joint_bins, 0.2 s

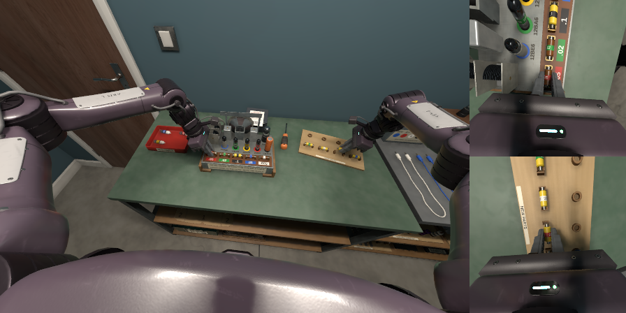R joints 88 37 -115 31 -63 34 17, 647 -439 51, 17 21 -96, 96 -27 11, 13. L joints 94 44 -104 90 -64 16 49, 536 154 86, 0 -34 -94, -100 -1 1, 13. Torso joints 725. Base. Camera 135 7 608, 59 7 -80, 11 -99 0

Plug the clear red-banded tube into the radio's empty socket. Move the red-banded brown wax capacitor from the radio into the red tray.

146 148 140 172 116 106 141 0 134 128 126 126 125 134 126 0 128 128 128 128
